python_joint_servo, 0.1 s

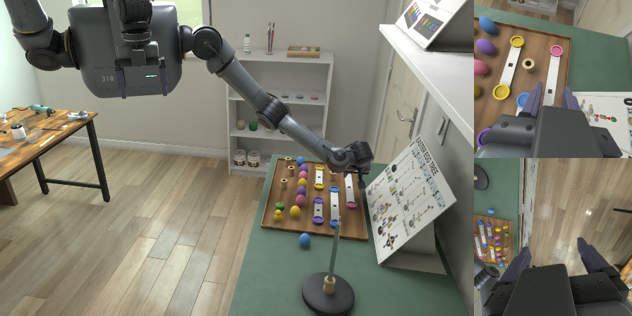R joints 149 3 -108 112 -50 49 -153, 316 55 522, 0 0 -100, 0 -100 0, 94. L joints 3 39 22 47 53 -91 68, 146 786 82, -59 24 -77, 38 93 0, 41. Torso joints 688. Base. Camera 1252 144 816, -87 14 -48, 17 99 -1
right.servo_j([2.607, 0.059, -1.884, 1.954, -0.872, 0.857, -2.667])
right.gripper.move(0.094)
left.servo_j([0.061, 0.682, 0.385, 0.813, 0.921, -1.585, 1.187])
left.gripper.move(0.041)
torso.move(0.688)
base.move(0.000, 0.000, 0.000)

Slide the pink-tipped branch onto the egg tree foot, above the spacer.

left.servo_j([0.092, 0.663, 0.418, 0.753, 0.882, -1.514, 1.208])
